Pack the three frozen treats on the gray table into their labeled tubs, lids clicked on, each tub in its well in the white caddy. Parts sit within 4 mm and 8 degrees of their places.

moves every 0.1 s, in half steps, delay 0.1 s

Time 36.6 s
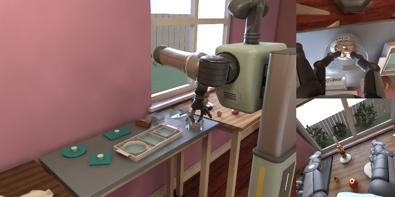C518 R665591642438507579576530557126t500425645i523574647m500574647r477574647e692619521 L568647588493599509417499444023t500521645i523398629m500480647r477398629e516542551

L495502501
L497492501m500502500
L498482499
L499482497m500501500
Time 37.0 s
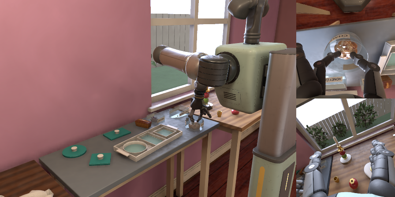C518 R665591642438507579576530557126t500425645i523574647m500574647r477574647e692619521 L568646589493599509417499444021t500520645i523398629m500481647r477398629e516541551

L499488497m500499500
L499494497
hold
hold
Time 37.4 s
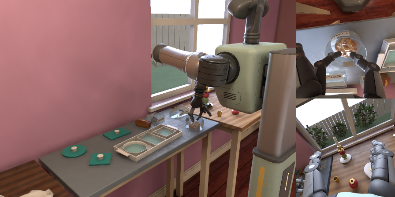C518 R665591642438507579576530557126t500425645i523574647m500574647r477574647e692619521 L568644589493599510417499444022t500520645i523398629m500481647r477398629e515540550

L500504496
L501510494
L503514495
L502514497
L500510496
